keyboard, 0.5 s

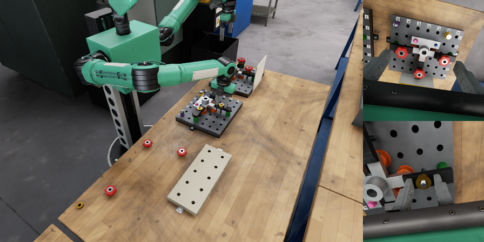R 174 734 924, 0 100 0, 84 0 -55, 35. L 232 538 1306, -1 100 0, 51 1 86, 110. Base. Camera 824, -3 67 74, 100 4 0

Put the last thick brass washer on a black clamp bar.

R> a43 r40 s35 z9
